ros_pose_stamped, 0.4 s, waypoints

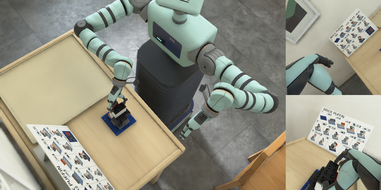R 476 71 998, 2 42 -91, 100 -5 0, 37, tips 14 6 95, 13 72 95, 5 38 53. L 399 395 1218, 0 0 -100, -100 0 0, 81, tips 13 10 103, 18 -89 104, 3 -90 105. Base. Camera 876 514 2324, -36 -28 -89, -72 69 7
right_pose: {position: {x: 0.4761, y: 0.0712, z: 0.9977}, orientation: {x: -0.709, y: -0.671, z: -0.157, w: 0.151}}
right_gripper: {position: 0.0365}
right_thumb: {thumb_x: 0.0140, thumb_y: 0.0060, thumb_z: 0.0949}
right_index: {index_x: 0.0132, index_y: 0.0722, index_z: 0.0954}
right_middle: {middle_x: 0.0054, middle_y: 0.0381, middle_z: 0.0531}
left_pose: {position: {x: 0.3986, y: 0.3953, z: 1.2181}, orientation: {x: 0.707, y: -0.707, z: 0.000, w: 0.002}}
left_gripper: {position: 0.0806}
left_thumb: {thumb_x: 0.0127, thumb_y: 0.0103, thumb_z: 0.1033}
left_index: {index_x: 0.0178, index_y: -0.0890, index_z: 0.1043}
left_middle: {middle_x: 0.0035, middle_y: -0.0895, middle_z: 0.1053}
base: {forward: 0.0000, left: 0.0000, turn_left: 0.000}

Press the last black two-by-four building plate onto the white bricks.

right_pose: {position: {x: 0.4755, y: 0.0711, z: 0.9827}, orientation: {x: -0.709, y: -0.671, z: -0.156, w: 0.151}}
right_gripper: {position: 0.0212}
right_thumb: {thumb_x: 0.0151, thumb_y: 0.0211, thumb_z: 0.0929}
right_index: {index_x: 0.0148, index_y: 0.0573, index_z: 0.0922}
right_middle: {middle_x: 0.0055, middle_y: 0.0381, middle_z: 0.0531}
left_pose: {position: {x: 0.3982, y: 0.3952, z: 1.2183}, orientation: {x: 0.707, y: -0.707, z: 0.000, w: 0.002}}
base: {forward: 0.0000, left: 0.0001, turn_left: 0.000}
